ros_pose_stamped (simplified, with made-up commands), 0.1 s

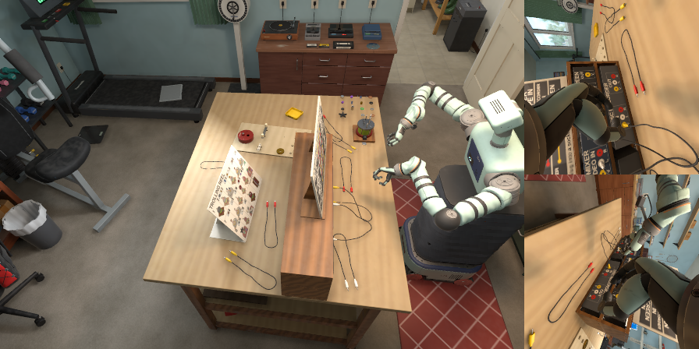R 515 -142 202, 68 -8 -72, 12 99 0, 10, tips 14 24 90, 14 56 92, 5 36 63. L 582 115 159, 48 42 -77, -65 76 0, 10, tips 15 -23 90, 15 -56 92, 5 -36 63. Base. Camera 937 1173 1413, 14 -64 -76, -99 -14 -6
right_pose: {position: {x: 0.5153, y: -0.1417, z: 0.2017}, orientation: {x: 0.054, y: 0.927, z: -0.022, w: 0.371}}
right_gripper: {position: 0.0096}
right_thumb: {thumb_x: 0.0143, thumb_y: 0.0237, thumb_z: 0.0900}
right_index: {index_x: 0.0143, index_y: 0.0556, index_z: 0.0919}
right_middle: {middle_x: 0.0054, middle_y: 0.0362, middle_z: 0.0626}
left_pose: {position: {x: 0.5816, y: 0.1154, z: 0.1593}, orientation: {x: -0.328, y: 0.881, z: 0.120, w: 0.319}}
left_gripper: {position: 0.0100}
left_thumb: {thumb_x: 0.0146, thumb_y: -0.0234, thumb_z: 0.0904}
left_index: {index_x: 0.0149, index_y: -0.0556, index_z: 0.0917}
left_middle: {middle_x: 0.0050, middle_y: -0.0364, middle_z: 0.0626}
base: {forward: 0.0000, left: 0.0000, turn_left: 0.000}

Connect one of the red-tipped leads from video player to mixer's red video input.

right_gripper: {position: 0.0097}
right_thumb: {thumb_x: 0.0144, thumb_y: 0.0237, thumb_z: 0.0900}
right_index: {index_x: 0.0141, index_y: 0.0554, index_z: 0.0918}
right_middle: {middle_x: 0.0054, middle_y: 0.0363, middle_z: 0.0627}
left_pose: {position: {x: 0.5990, y: 0.1050, z: 0.1470}, orientation: {x: -0.395, y: 0.855, z: 0.141, w: 0.306}}
left_thumb: {thumb_x: 0.0145, thumb_y: -0.0226, thumb_z: 0.0907}
left_index: {index_x: 0.0141, index_y: -0.0564, index_z: 0.0910}
left_middle: {middle_x: 0.0050, middle_y: -0.0364, middle_z: 0.0625}
base: {forward: -0.0001, left: -0.0001, turn_left: 0.000}
